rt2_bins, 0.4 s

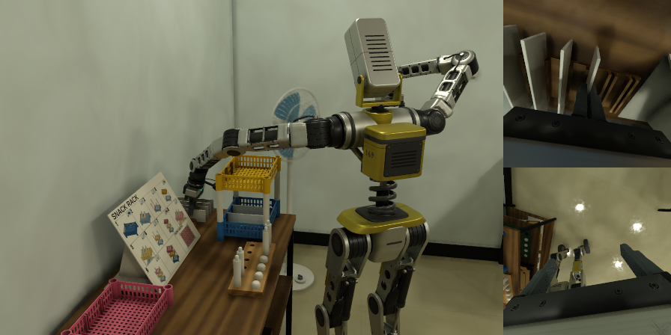R 377 -278 388, 0 0 -100, 0 -100 0, 110. L 489 568 53, 10 18 -98, -86 51 0, 3. Base. Camera -1363 930 867, 90 -31 -32, -32 -95 -1

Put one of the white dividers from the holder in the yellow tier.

0 128 128 128 128 128 128 0 126 129 166 128 128 128 255 128 128 128
